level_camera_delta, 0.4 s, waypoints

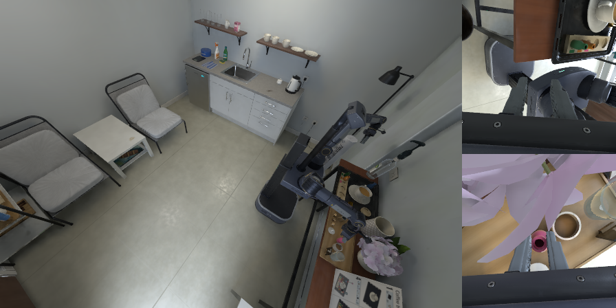R 860 1077 166, 17 93 -33, -89 0 -46, 19. L 1310 951 948, -31 82 -48, -45 -57 -69, 31. Base. Camera 2167, 7 79 61, 100 -9 0

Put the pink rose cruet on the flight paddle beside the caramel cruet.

R560418608500505500481 L500500501 B500500500
